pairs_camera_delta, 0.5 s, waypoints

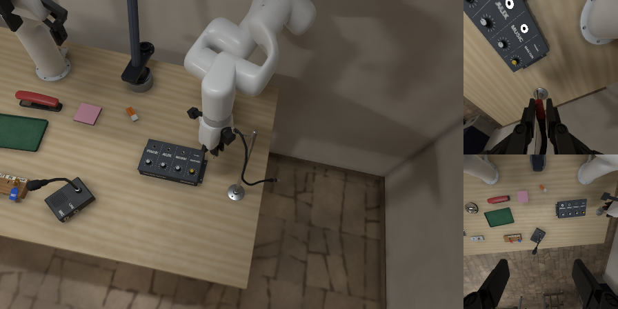R -383 -247 656, -9 43 90, 95 30 -5, 89. L -45 -23 1001, -4 51 86, 66 -63 41, 17. Camera 1078, 9 -43 -90

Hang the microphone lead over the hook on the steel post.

L: position x=-1 y=-1 z=+1 rotation rx=+0.2 ry=+0.4 rz=+0.1 grip=+34
